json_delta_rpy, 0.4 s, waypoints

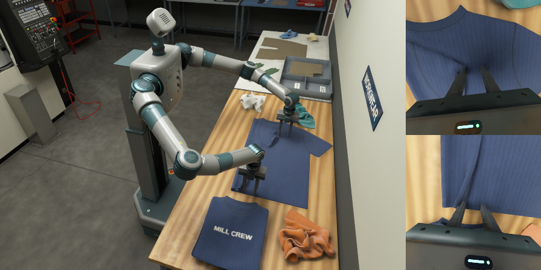R 629 -256 844, 0 0 -100, 100 1 0, 44. L 743 260 843, 0 0 -100, 100 1 0, 45. Base. Camera 719 -1170 1941, -27 73 -63, 94 33 -2

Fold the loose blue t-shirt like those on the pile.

{"right": {"position": {"x": 5.5, "y": 1.2, "z": 0.3}, "rotation": {"roll": 0.0, "pitch": -0.2, "yaw": 0.0}}, "left": {"position": {"x": 6.9, "y": -0.9, "z": 0.2}, "rotation": {"roll": 0.0, "pitch": 0.8, "yaw": 0.0}}, "base": {"forward": 0.6, "left": -0.8, "turn_left": 0.0}}
